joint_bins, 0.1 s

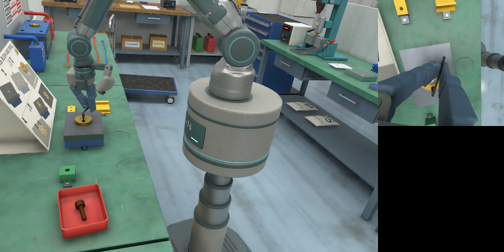R joints 23 43 109 -16 34 -64, 474 -230 105, -14 -11 -98, -81 58 5, 3. Torso joints 289. Camera 677 834 620, -45 -76 -47, -88 45 12

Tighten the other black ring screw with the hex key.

128 127 130 133 130 152 0 128
